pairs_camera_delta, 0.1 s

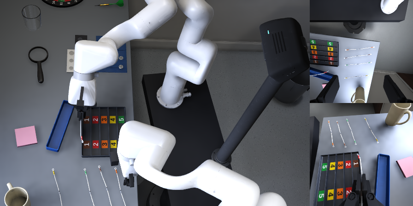R -275 40 1648, -13 90 42, -99 -9 -10, 2. L -94 214 1422, -13 49 86, 19 86 -46, 89. Camera 1612, 13 -49 -86

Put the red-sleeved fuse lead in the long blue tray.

R: position x=-48 y=-9 z=-2 rotation rx=-1.1 ry=+3.2 rz=+6.0 grip=-2 | L: position x=+0 y=+0 z=+0
